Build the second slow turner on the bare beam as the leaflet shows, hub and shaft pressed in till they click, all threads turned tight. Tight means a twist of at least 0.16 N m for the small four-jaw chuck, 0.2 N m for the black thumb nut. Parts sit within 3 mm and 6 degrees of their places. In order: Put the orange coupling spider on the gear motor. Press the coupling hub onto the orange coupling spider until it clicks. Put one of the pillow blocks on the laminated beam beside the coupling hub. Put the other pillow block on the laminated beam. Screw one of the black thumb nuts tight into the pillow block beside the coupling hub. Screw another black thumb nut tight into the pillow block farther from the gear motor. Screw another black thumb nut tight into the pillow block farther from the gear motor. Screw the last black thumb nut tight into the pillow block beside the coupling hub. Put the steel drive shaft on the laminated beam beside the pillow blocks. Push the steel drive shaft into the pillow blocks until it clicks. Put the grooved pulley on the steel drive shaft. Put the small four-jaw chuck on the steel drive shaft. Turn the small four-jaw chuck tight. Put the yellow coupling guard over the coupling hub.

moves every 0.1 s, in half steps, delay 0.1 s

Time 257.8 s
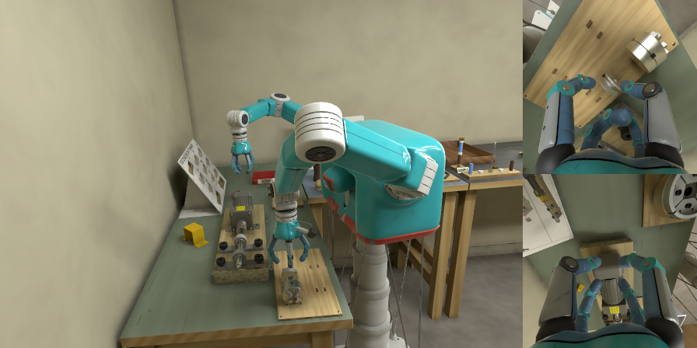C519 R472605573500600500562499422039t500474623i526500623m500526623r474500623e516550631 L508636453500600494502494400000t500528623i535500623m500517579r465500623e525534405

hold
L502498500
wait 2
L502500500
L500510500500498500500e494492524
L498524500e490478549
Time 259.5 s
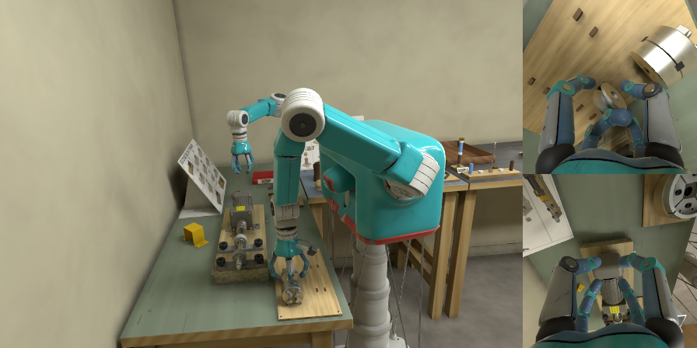C519 R472605573500600500562500422039t500474623i526500623m500526623r474500623e516550631 L508649452500600493503493400000t500528623i535500623m500517579r465500623e520528432

Li492500500r509500500
Li489500502r512500502
Li489500502r512500502
Li488500501r513500500
Li486500499r515500498
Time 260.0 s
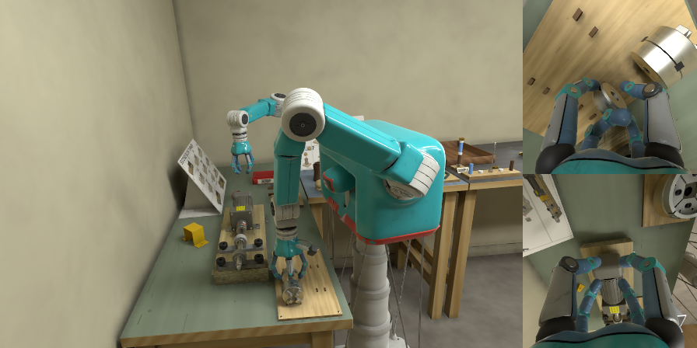C519 R472605573500600500562500422039t500474623i526500623m500526623r474500623e516550631 L508649452500600493503493400000t500528623i529500626m500517579r472500626e520528432

Li484500498r517500497
Li483500497r517500496
Li483500496
hold
hold
L504480500
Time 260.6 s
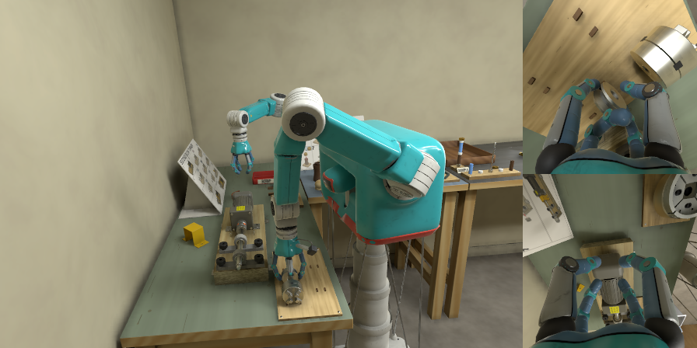C519 R472605573500600500562500422039t500474623i526500623m500526623r474500623e516550631 L508649452500600493503493400000t500528623i528500628m500517579r473500628e520528432

L502456500
L498430500
L490414497
L465410489
L437420481
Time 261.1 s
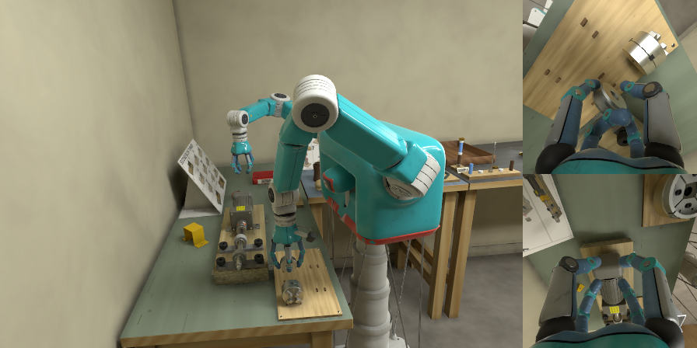C519 R472605573500600500562500422039t500474623i526500623m500526623r474500623e516550631 L507639452499600493503493400000t500528623i528500628m500517579r473500628e527521423

L412446474500500498500
L396474469
L392496467
L398510469
L427532480
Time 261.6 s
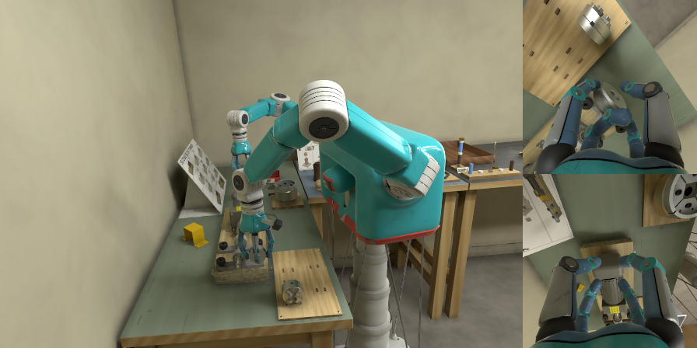C519 R472605573500600500562500422039t500474623i526500623m500526623r474500623e516550631 L486625446500600493503493400000t500528623i528500628m500517579r473500628e527526412

L459548490
L484546501
L495534508
L501516508
hold
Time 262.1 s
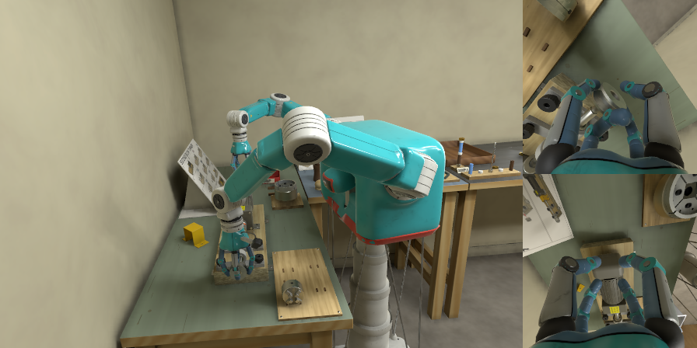C519 R472605573500600500562500422039t500474623i526500623m500526623r474500623e516550631 L471635442500600493503493400000t500528623i528500628m500517579r473500628e519537414

hold
hold
Lt500510500
hold
hold
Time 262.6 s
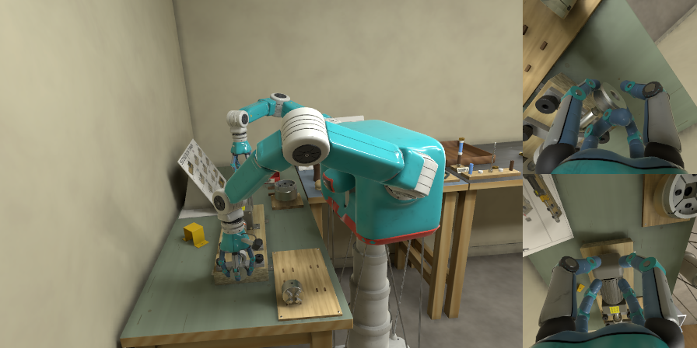C519 R472605573500600500562500422039t500474623i526500623m500526623r474500623e516550631 L471636443500600493503493400000t500529623i528500628m500517579r473500628e519537415

hold
hold
hold
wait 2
L502498500
hold
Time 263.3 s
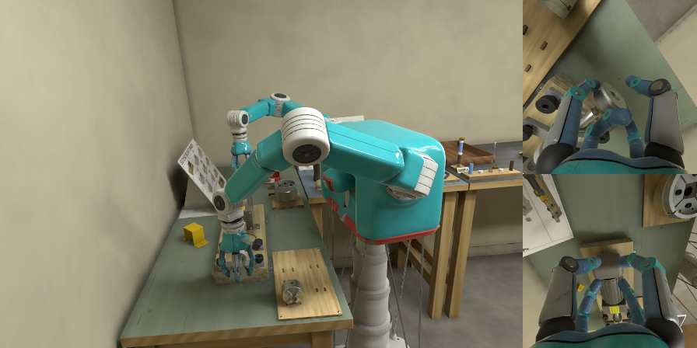C519 R472605573500600500562500422039t500474623i526500623m500526623r474500623e516550631 L471636443500600493503493400007t500538623i528500628m500517579r473500628e519537415

hold
hold
hold
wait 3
L500500502
L499500506
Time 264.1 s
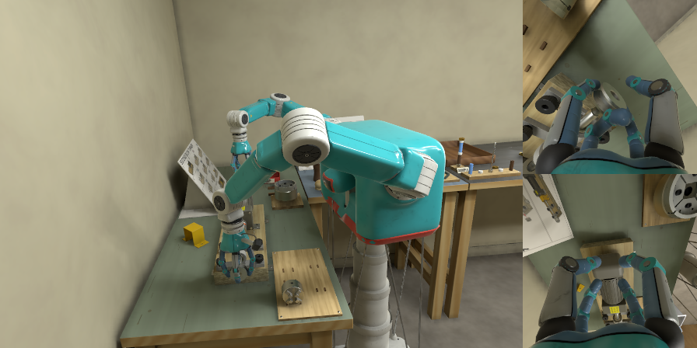C519 R472605573500600500562500422039t500474623i526500623m500526623r474500623e516550631 L471636443500600493503493400007t500538623i528500628m500517579r473500628e518537415

L501500510
L501498512
L501496512
L501496512
L501496512
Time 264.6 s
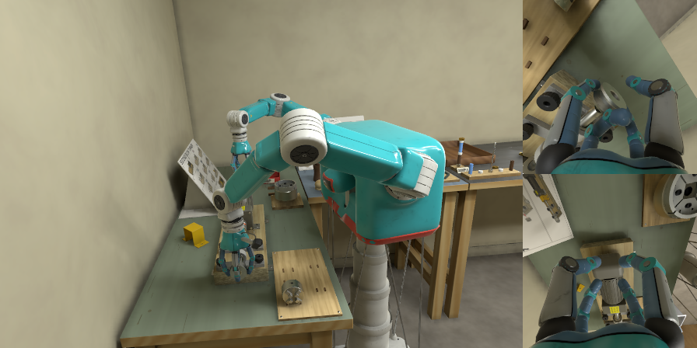C519 R472605573500600500562500422039t500474623i526500623m500526623r474500623e516550631 L471637445500600493503493400007t500538623i528500628m500517579r473500628e518538417

L501496510
L501496508
L501496506
L501496506
L501498506
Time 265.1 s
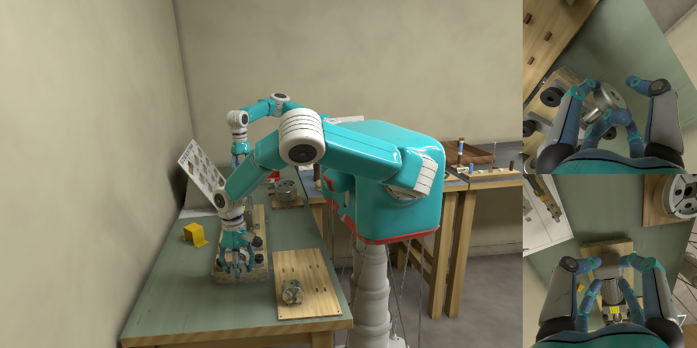C519 R472605573500600500562500422039t500474623i526500623m500526623r474500623e516550631 L471637448500600493503493400007t500538623i528500628m500517579r473500628e517538418

L501498506
L501498506
L501496506
L501496508
L501496510
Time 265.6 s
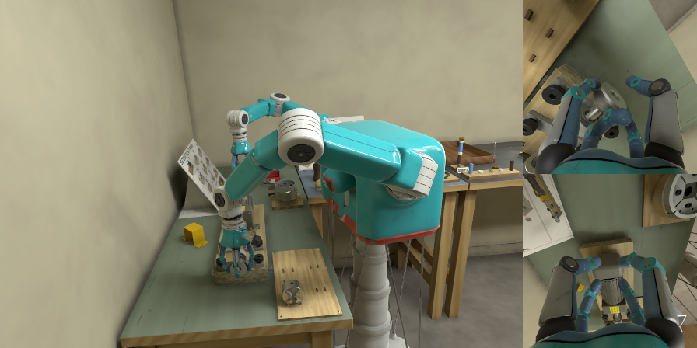C519 R472605573500600500562500422039t500474623i526500623m500526623r474500623e516550631 L471637450500600493503493400007t500538623i528500628m500517579r473500628e517538419

L501496510
L501496512
L501496512
L503496510
L501496508
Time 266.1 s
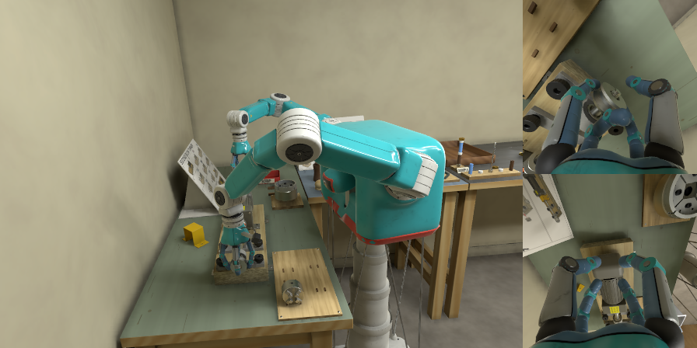C519 R472605573500600500562500422039t500474623i526500623m500526623r474500623e516550631 L471637452500600493503493400007t500538623i528500628m500517579r473500628e516538421

L501496508
L501496506
L502496504
hold
hold
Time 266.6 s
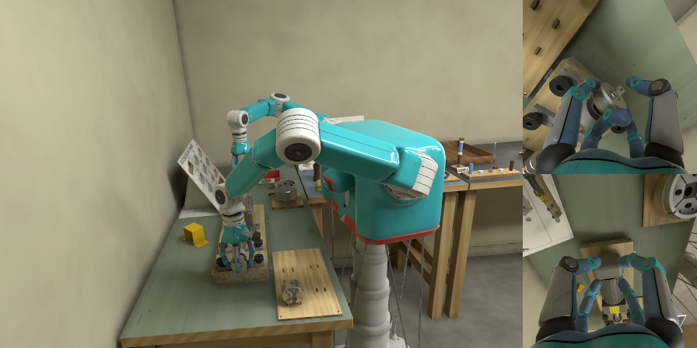C519 R472605573500600500562500422039t500474623i526500623m500526623r474500623e516550631 L471637454500600493503493400007t500538623i528500628m500517579r473500628e516538422

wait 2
Lt500502500i510500499r488500499
Li510500498r490500498
Li510500498r490500498
L502498500i507500498r493500498
Li501500498r498500498
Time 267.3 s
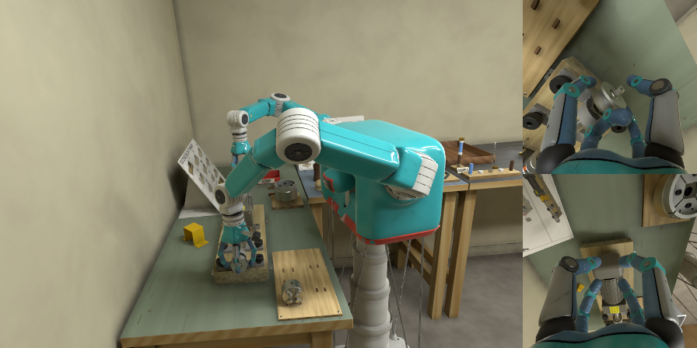C519 R472605573500600500562500422039t500474623i526500623m500526623r474500623e516550631 L471637454500600493503493400009t500540623i536500627m500517579r465500626e516538422

Li499500498r500500498
Li498500498
hold
Li500500499
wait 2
L504476498500504500500
L508456495502510500500
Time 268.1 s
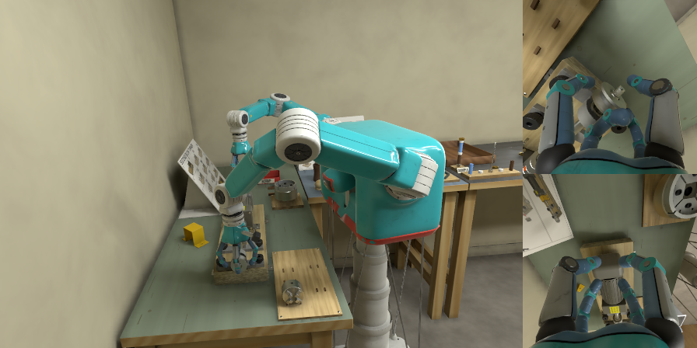C519 R472605573500600500562500422039t500474623i526500623m500526623r474500623e516550631 L471637454500600493503493400009t500540623i536500623m500517579r463500624e516538422

L526446482508530501500
L543450468512552501500
L554464456516568501500
L560480451518576502500
L565490449520580502500
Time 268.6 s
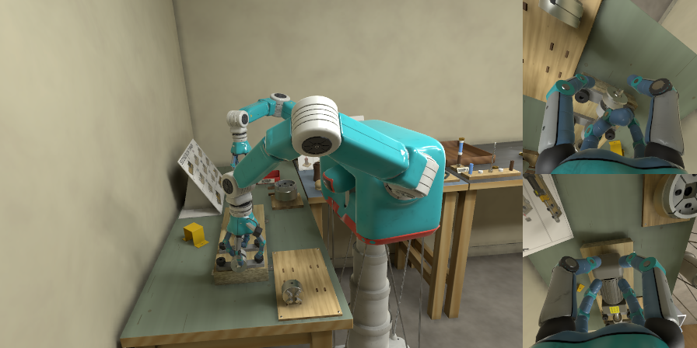C519 R472605573500600500562499422039t500474623i526500623m500526623r474500623e516550631 L477626449498600499475499403009t500540623i536500623m500517579r463500624e525531407

L565494449520582502500
L563498449520582502500
L563498449520582502500
L562500451520582502500
L560504455518578502500
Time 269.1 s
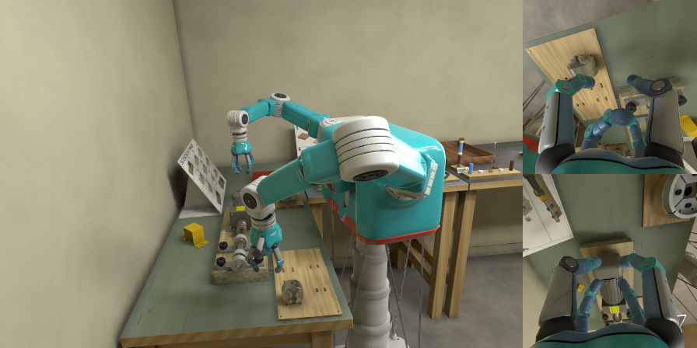C519 R472605573500600500562499422039t500474623i526500623m500526623r474500623e516550631 L495625435504598519412513454009t500540623i536500623m500517579r463500624e542538381

L547520468514560501500
L531534485510538501500
L516538499504518500500
L509532507
L505518506
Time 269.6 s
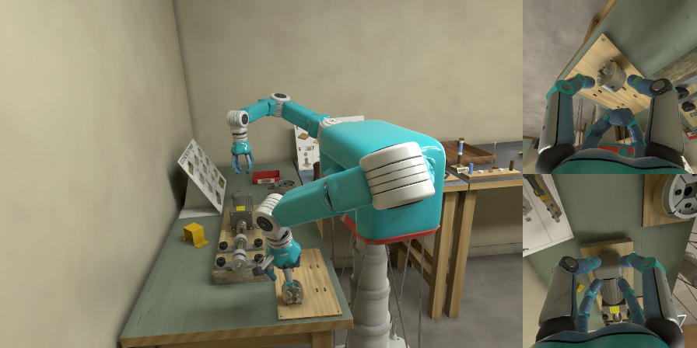C519 R472605573500600500562500422039t500474623i526500623m500526623r474500623e516550631 L506630428513596526401514499009t500540623i536500623m500517579r463500624e549546373

hold
hold
hold
Lt500501500i504500500m500499505r497500500
Lt500509502i514500501m500487527r483500502
Lt500521502i535500499m500457545r460500497
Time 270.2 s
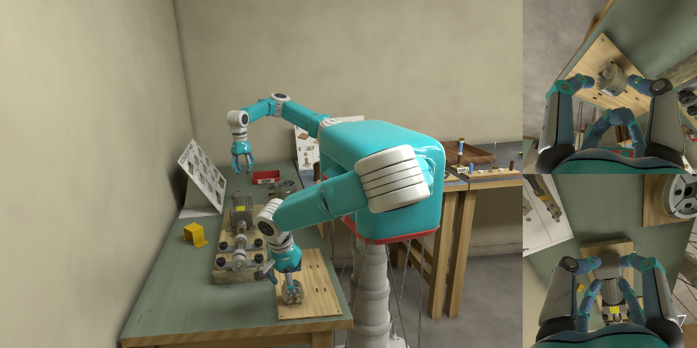C519 R472605573500600500562500422039t500474623i526500623m500526623r474500623e516550631 L507634429514596526401514500010t500541624i538500624m500517583r462500624e547547373

Lt500525501i546500492m500423539r451500488
Lt500521498i540500487m500423517r459500483
Lt500513497m500446499r480500490
Li511500493r489500492
Li507500495
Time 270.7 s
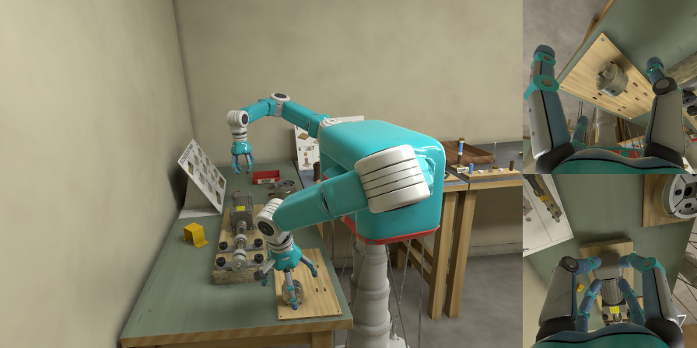C519 R472605573500600500562500422039t500474623i526500623m500526623r474500623e516550631 L507634429514596526401514500119t500570624i587500615m500437626r409500613e547547373

Li506500495
hold
L502504500t500492501m500507500e496496504
L500516504500498500500t500487500m500512500
L499528506t500488500m500512500
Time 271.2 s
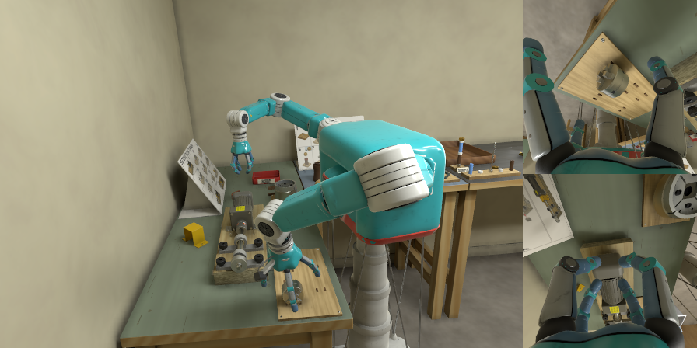C519 R472605573500600500562500422039t500474623i526500623m500526623r474500623e516550631 L507634429514596526401514500126t500570623i596500609m500429623r404500609e547547373

L503536508500498500500t500492499m500511499
L503538510500498502500t500494500m500511500
L505538510t500495500m500512500
L507532511500498500500t500495500m500512500
L505524506t500494500m500512500
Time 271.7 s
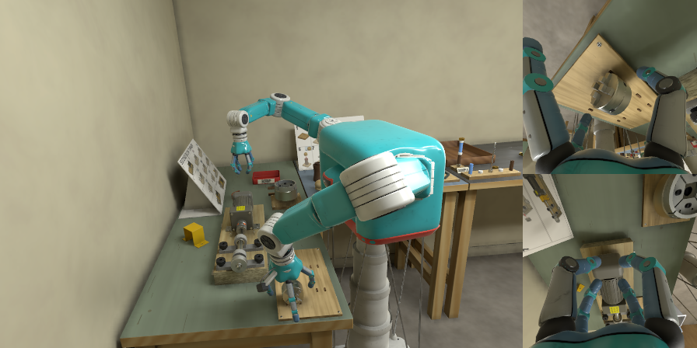C519 R472605573500600500562500422039t500474623i526500623m500526623r474500623e516550631 L507644431513596526401514498093t500555623i596500608m500449623r404500609e542551375

L504514504t500492500m500512500
Lt500492500m500512500
Lt500492500m500512500
Lt500492500m500505500
L500498500t500488500m500499500
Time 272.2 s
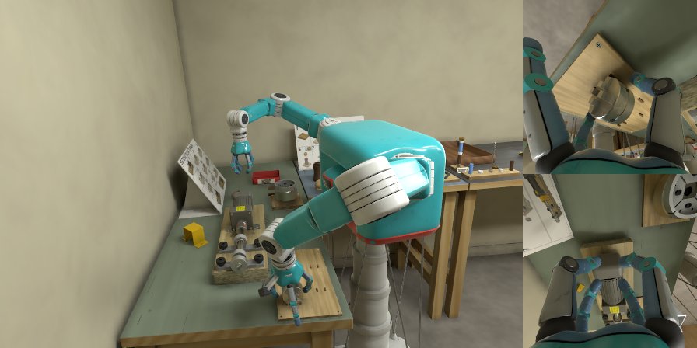C519 R472605573500600500562500422039t500474623i526500623m500526623r474500623e516550631 L508648432513596526401514497063t500543623i596500608m500466624r404500609e540553375

Lt500488500m500499500
Lt500494498i499500501m500513496r501500501
Lt500484493i497500502m500534485r504500504
Lt500470483i496500504m500549467r505500504
Lt500463478i495500504m500551459r505500504
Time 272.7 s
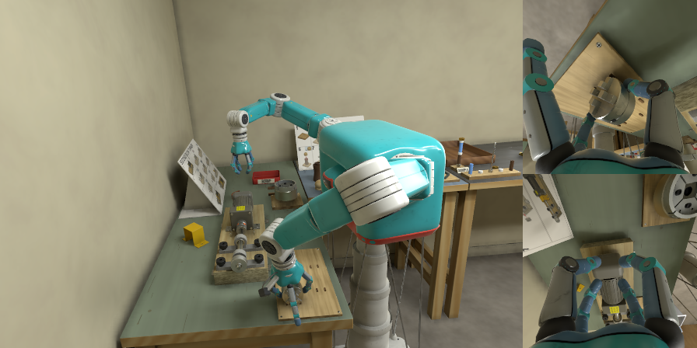C519 R472605573500600500562500422039t500474623i526500623m500526623r474500623e516550631 L508648432513596526401514497051t500533622i594500610m500469622r406500610e540553376

Li495500504m500549461r505500504
Lt500462477i495500504m500551459r505500504
Li494500504r506500504
Lt500463477m500551458r506500504
Li494500504
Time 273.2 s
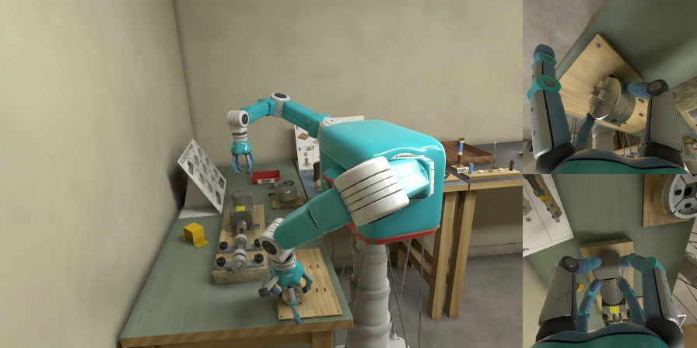C519 R472605573500600500562500422039t500474623i526500623m500526623r474500623e516550631 L508648432513596526401514497050t500532622i587500616m500469622r414500617e540553376

Li495500503r496500497
Lr486500489
Lr486500489
hold
hold
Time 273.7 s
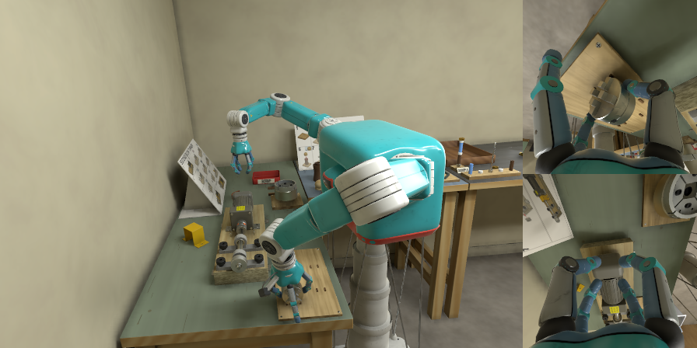C519 R472605573500600500562500422039t500474623i526500623m500526623r474500623e516550631 L508648432513596526401514497050t500532622i581500619m500469622r405500610e540553376

hold
hold
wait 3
L500478500
L496460502
L478450504500500496500
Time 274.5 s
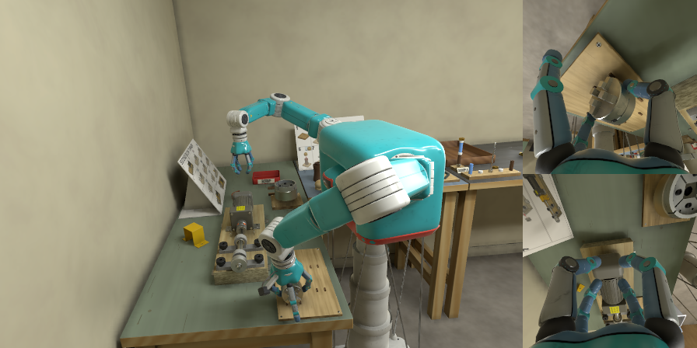C519 R472605573500600500562500422039t500474623i526500623m500526623r474500623e516550631 L507646432513596526401514497050t500532622i581500619m500469622r402500607e541552375

L455448506501500492500
L425460510501500488500
L406476514501500484500
L400484516499500484500
L404484516501500484500e428530568
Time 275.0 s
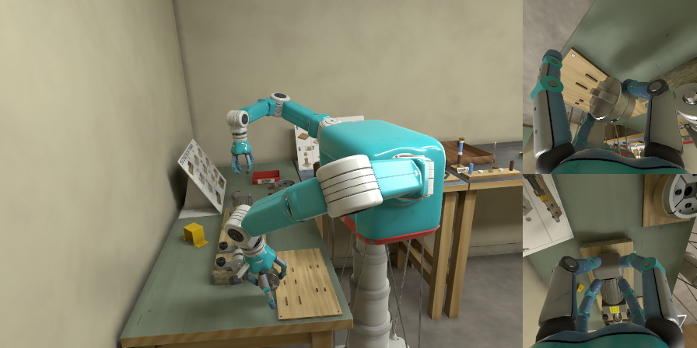C519 R472605573500600500562500422039t500474623i526500623m500526623r474500623e516550631 L492638434521594527403523497050t500532622i581500619m500469622r402500607e533552382

L418486515501500488500
L435490515501500490500
L457496512
L475500514500500498500
L491500509
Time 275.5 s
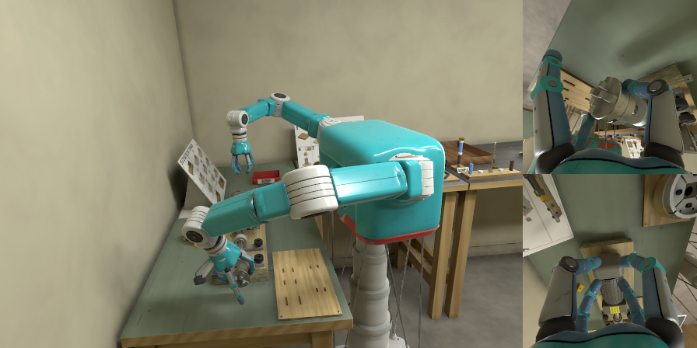C519 R472605573500600500562500422039t500474623i526500623m500526623r474500623e516550631 L472637438532591527406534498050t500532622i581500619m500469622r402500607e518560398

L500496504
hold
hold
hold
hold
hold
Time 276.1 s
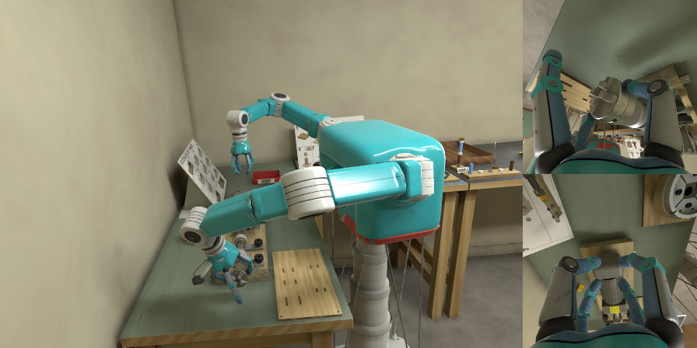C519 R472605573500600500562500422039t500474623i526500623m500526623r474500623e516550631 L471637439532591527406534498050t500532622i581500619m500469622r402500607e517562399

hold
L502492502
L501492506500498500500
L503492508
L503494510
L501494510
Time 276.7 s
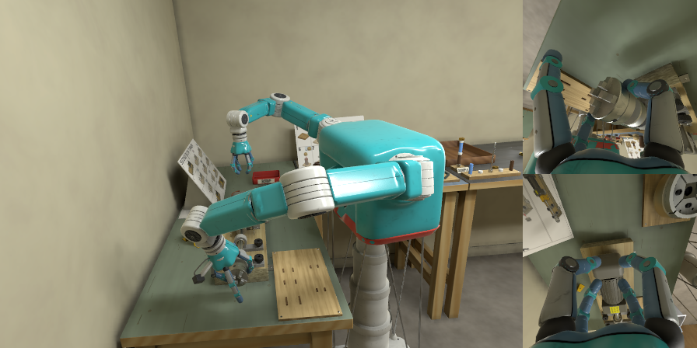C519 R472605573500600500562500422039t500474623i526500623m500526623r474500623e516550631 L471637440532591527406534497050t500532622i581500619m500469622r402500607e517562399

L501494510
L501492508
L501492508
L501494506
L502494504
